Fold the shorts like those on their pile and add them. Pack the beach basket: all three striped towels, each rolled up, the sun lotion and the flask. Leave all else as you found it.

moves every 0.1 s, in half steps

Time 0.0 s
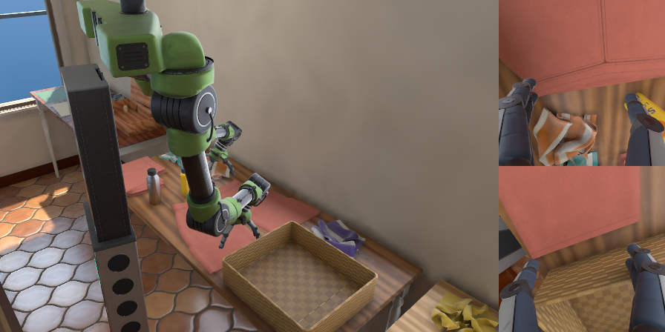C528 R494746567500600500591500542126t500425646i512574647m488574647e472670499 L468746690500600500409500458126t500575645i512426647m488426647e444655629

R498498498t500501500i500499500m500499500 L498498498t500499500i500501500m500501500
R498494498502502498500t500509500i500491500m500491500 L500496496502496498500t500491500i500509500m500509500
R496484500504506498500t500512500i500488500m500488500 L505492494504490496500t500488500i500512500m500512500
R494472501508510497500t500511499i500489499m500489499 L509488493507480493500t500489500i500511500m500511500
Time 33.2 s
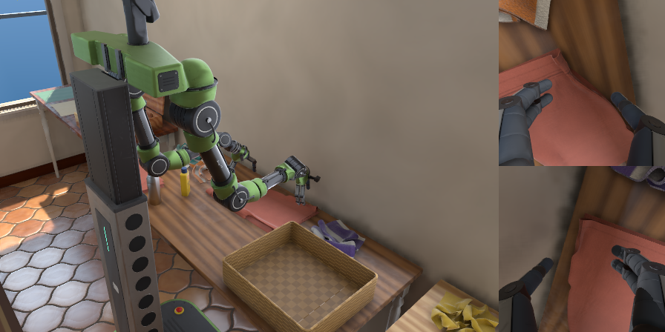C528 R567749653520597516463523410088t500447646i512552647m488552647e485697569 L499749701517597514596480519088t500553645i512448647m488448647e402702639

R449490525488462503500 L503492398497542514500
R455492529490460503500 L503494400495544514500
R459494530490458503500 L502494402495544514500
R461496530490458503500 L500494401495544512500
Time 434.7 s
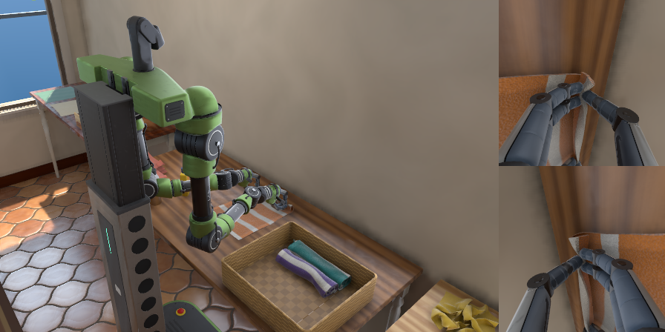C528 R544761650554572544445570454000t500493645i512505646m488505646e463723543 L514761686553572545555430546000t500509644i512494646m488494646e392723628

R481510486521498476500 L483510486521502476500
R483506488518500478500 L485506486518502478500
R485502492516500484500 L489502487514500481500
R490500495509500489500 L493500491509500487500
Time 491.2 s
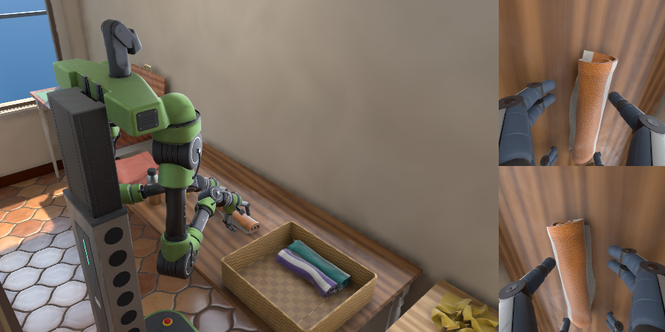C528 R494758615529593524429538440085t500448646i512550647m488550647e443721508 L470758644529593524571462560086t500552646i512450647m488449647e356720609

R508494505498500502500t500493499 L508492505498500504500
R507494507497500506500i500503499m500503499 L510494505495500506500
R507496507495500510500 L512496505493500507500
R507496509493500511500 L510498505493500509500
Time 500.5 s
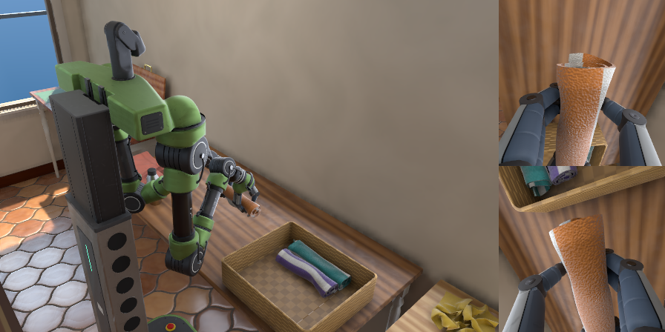C528 R502725592515598509417517448016t500483645i512516647m488517647e451723510 L478725620513599511573483566018t500518645i512484646m488483646e390723602

B491443499
B490437500
B489433500
B489431500
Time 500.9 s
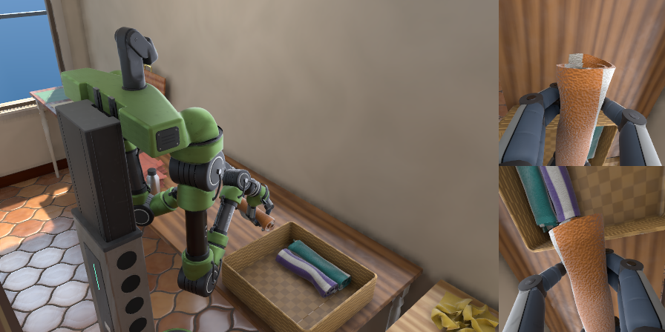C528 R517725567515598509416517448016t500483645i512516647m488517647e465723488 L493725595513599511573483566018t500518645i512484646m488483646e403723580

B489431499
B490432500
B490435499
B491440500
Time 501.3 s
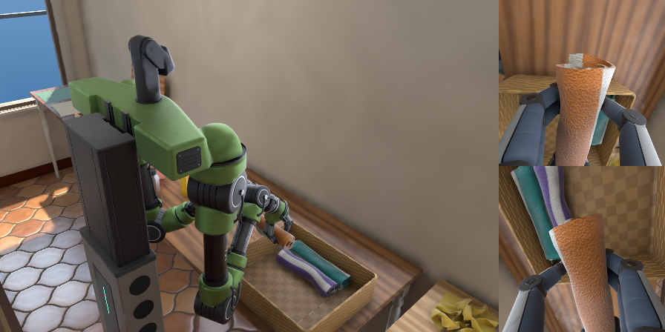C528 R532725542515598509416517448016t500483645i512516647m488517647e479723464 L508725570513598512573483566018t500518645i512484646m488483646e418723556

B491446499
B493454500
B494463500
B496473500
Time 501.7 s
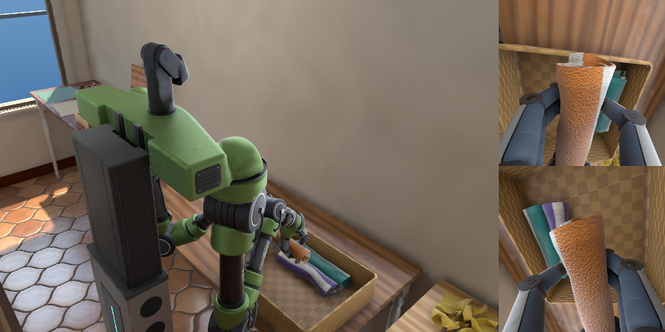C528 R542725526515598509416517448016t500483645i512516647m488517647e490723447 L518725554513598512573483566018t500518645i512484646m488483646e428723539

B497483500
hold
hold
hold
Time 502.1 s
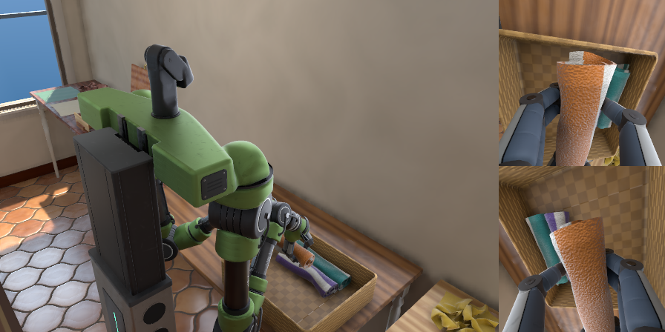C528 R544725521515598509416517448016t500483645i512516647m488517647e492723444 L521725550513598512573483566018t500518645i512484646m488483646e430723535

hold
hold
hold
hold
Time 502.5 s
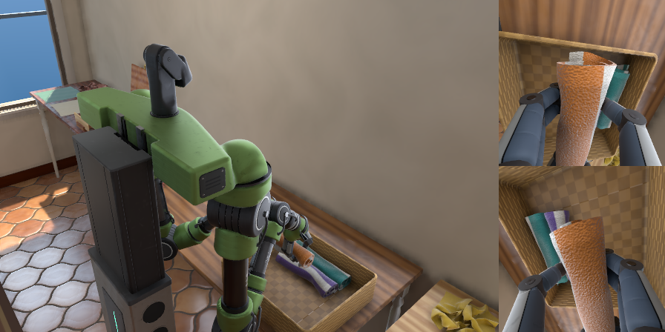C528 R544725522515598509416517448016t500483645i512516647m488517647e492723443 L521725550513598511573483566018t500518645i512484646m488483646e430723535

hold
hold
R503504494 L503504492
R510510485 L510510485
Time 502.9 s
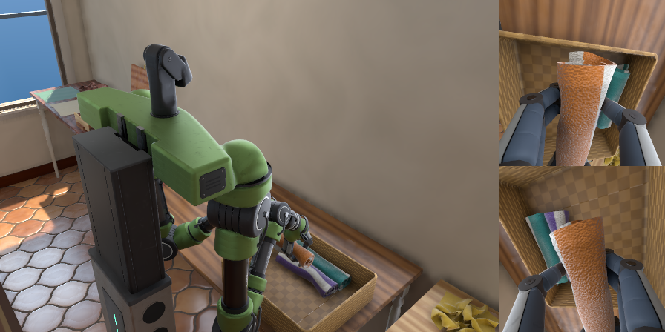C528 R544725521515598509416517448016t500483645i512516647m488517647e492723443 L521725550513599511573483566018t500518645i512484646m488483646e430723535

R519520474500500498500 L519520474502500498500
R523530468 L523528468
R523536468502500496500 L523536470
R519542474 L519542474500500498500
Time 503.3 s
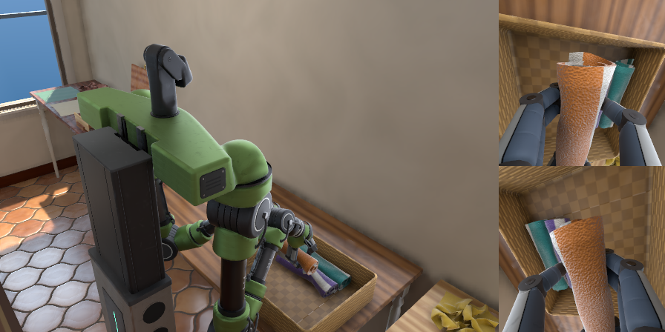C528 R547728518515598509416518448016t500483645i512516647m488517647e488722438 L524728546513598512573482566018t500518645i512484646m488483646e431723534

R514546479 L512546481500500496500
R509550487 L508550485
R505554488502500498500 L505554490502500498500
R503556492502500496500 L505556492502500498500
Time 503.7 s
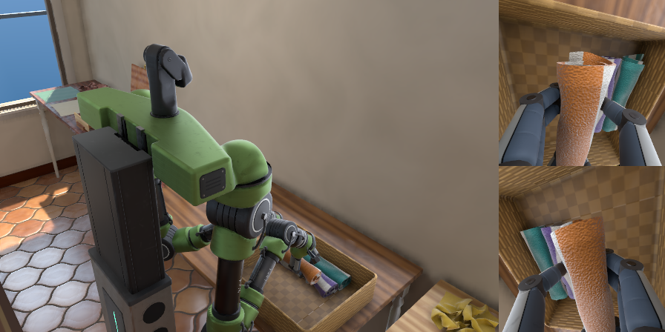C528 R550737515516598510417519448016t500483645i512516647m488517647e484721433 L527737543515598513573481565018t500518645i512484646m488483646e428723535

R501558494 L503558494502500498500
R500558496 L500558496
R500558498 L498558498
R500556498 L498558500
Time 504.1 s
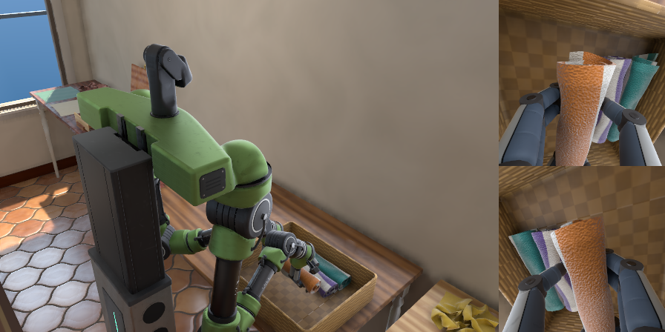C528 R551747514517598511417521448016t500483645i512516647m488517647e481720429 L527747542515598514573480565018t500518645i512484646m488483646e425723535

R500556500 L498558500
R500556500 L500556500
R502556502 L502556502
R504554504 L504554504
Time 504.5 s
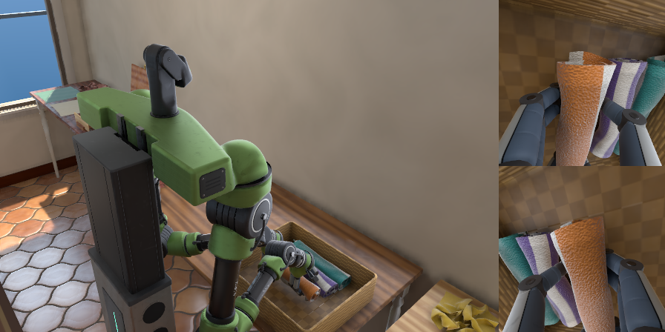C528 R551756514518598511417521448016t500483645i512516647m488517647e480719428 L527756542515598514573480565018t500518645i512484646m488483646e423723535

R505546507 L505546507
R507534507 L507534507
R509520507 L507520509
R509508507 L509508509
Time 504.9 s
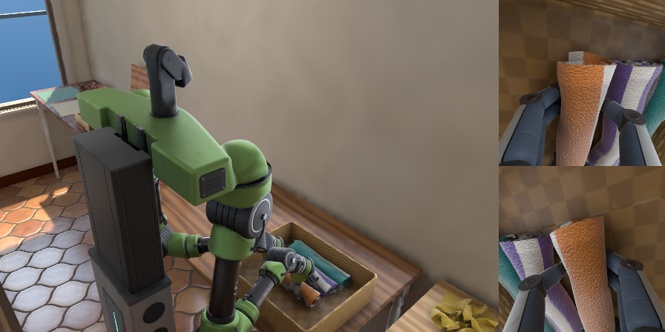C528 R552763515518598511417521448016t500483645i512516647m488517647e480719428 L529763543515598514573480565018t500518645i512484646m488483646e423723535

R513502511 L513502511
R515500514 L515500514
R516500516 L518500516
R518500516 L518498516
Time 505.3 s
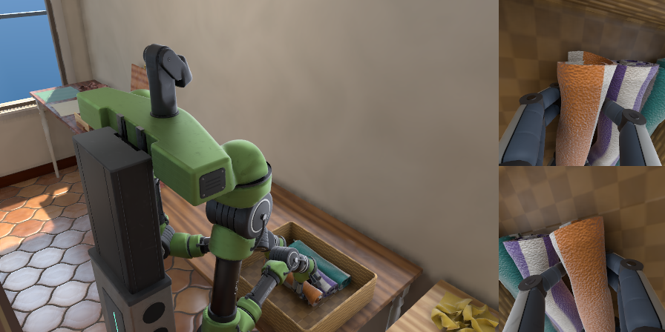C528 R555763517518598511417521448016t500483645i512516647m488517647e482720431 L531763545515598514573480565018t500518645i512484646m488483646e425723535

R517500514 L517498514
R513498509 L511498511
hold
R502498502 L502498502
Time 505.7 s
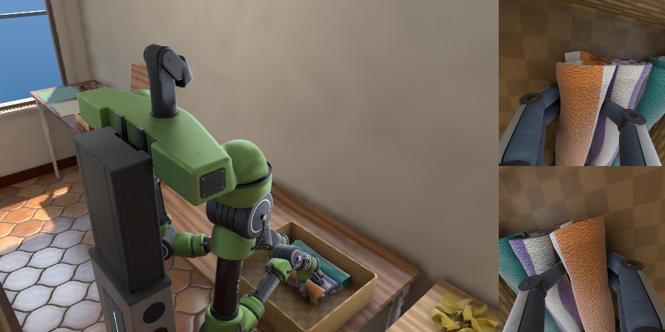C528 R557763519518598511417521448016t500483645i512516647m488517647e483721434 L534763548515598514573480565018t500518645i512484646m488483646e427723535

hold
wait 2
Rt500499501i500501500m500500499 L498500500i500499501m500499501
R500500500t500492502i500508501m500507501 Lt500507501i500492501m500492501
R498500500500500502500t500479501i500521501m500521501 Lt500521502i500479502m500479502
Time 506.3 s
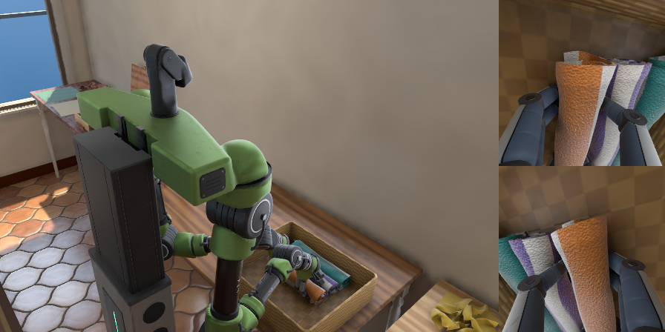C528 R558764519518598511417521448025t500478646i512521647m488520647e483721434 L534763548515598514573479565026t500522646i512479647m488479647e427723535

R498500500498500502500t500471499i500526500m500526500 L498500498498500502500t500528500i500473500m500473500
R496500498t500476499i500524499m500524499 L496500498t500523499i500476499m500477499
R494500497498500502500i500516499 L494500495498500504500i500484499m500483499
R492500495498500504500i500512499m500511499 L492502495498500504500t500507500i500488499m500488499
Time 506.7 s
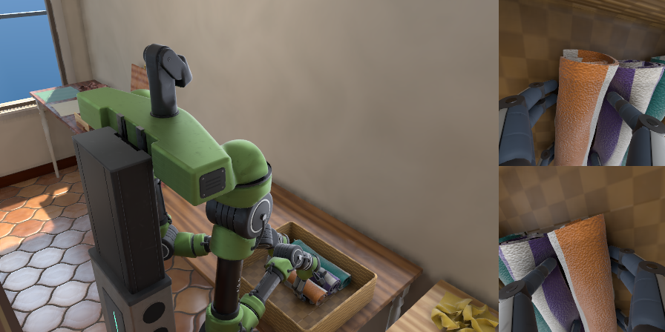C528 R557763519516598510417519448075t500452646i512544647m488544647e484721435 L534763547514598512573481566076t500547645i512455647m488455647e427723535

R492500495497500506500i500509499m500509499 L492502495498500504500t500504500i500491499m500491499
R493500493i500507499m500507499 L492502495496500504500t500503500i500493499m500493499
R494500495498500504500 L492500495496500504500
R492498495498500504500m500499500 L492500495496500504500
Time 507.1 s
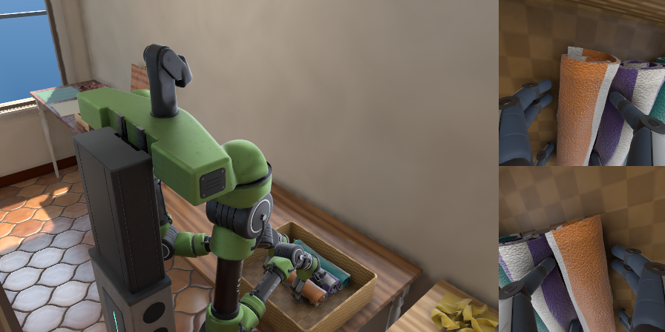C528 R556764518514599508416516448084t500451646i512552646m488552646e484721435 L533764546512599510574484566086t500550646i512448646m488448646e428723535

R492498495498500504500i500501500m500497501 L492498495498500504500i500499500m500501500
R492496495498500504500i500498501 L494498495498500504500i500503501m500504501
R493496493498500504500i500496501 L494496495t500499500i500504501
R493496493498500504500m500499500 L492498495498500502500i500504501m500503501
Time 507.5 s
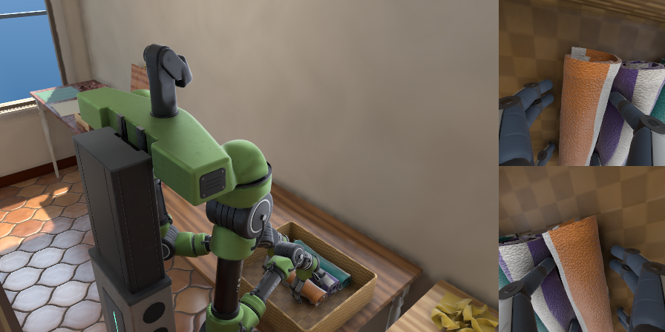C528 R555763518511599507416513448081t500451646i512550647m488549647e484721435 L532763546510599509574487566083t500550645i512450647m488451647e428723535

R492498495m500499500 L492498495498500502500m500502500
R492498495498500502500 L491498493498500504500
R492498495498500502500 L491496493
R493498493 L493496493498500502500
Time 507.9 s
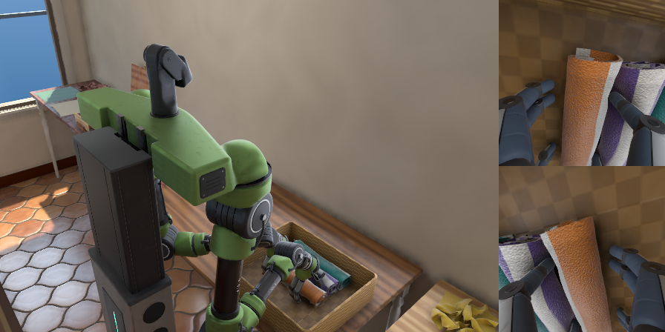C528 R554763517510599506416512447081t500451646i512549647m488548647e484721435 L531763545508599508574489566081t500550645i512452647m488452646e428723535

R493498493500500502500 L492498495
R492498495500500502500
hold
L496498498
hold
